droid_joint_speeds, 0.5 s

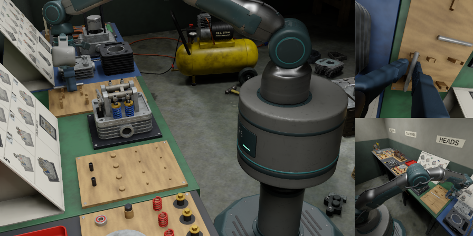R joints 26 56 56 12 74 -30, 685 -260 13, 0 22 -98, 0 98 22, 15. Torso joints 53. Base. Camera 668 1071 635, -22 -83 -51, -96 27 -4

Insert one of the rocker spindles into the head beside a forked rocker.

[0.00, 0.00, 0.00, 0.00, 0.00, 0.00, 0.99, 0.000, 0.000, 0.000, 0.000]
